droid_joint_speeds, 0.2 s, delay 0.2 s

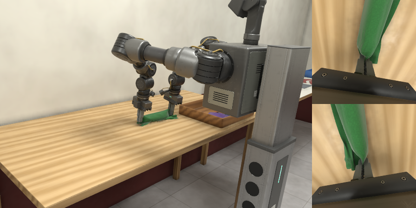R joints 97 5 -119 93 -61 -2 -90, 528 -63 823, 12 0 -99, 99 -3 12, 4. L joints 98 20 -122 101 -58 -5 78, 535 170 823, 12 0 -99, -99 3 -12, 3. Torso joints 702. Base. Camera -567 1134 1346, 69 -67 -28, -68 -73 7

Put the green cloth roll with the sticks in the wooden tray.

[0.05, -0.06, -0.16, 0.36, 0.05, -0.58, 0.38, 1.00, -0.03, 0.01, -0.06, 0.33, 0.01, -0.67, 0.25, 0.96, 0.003, 0.000, 0.000, 0.00]
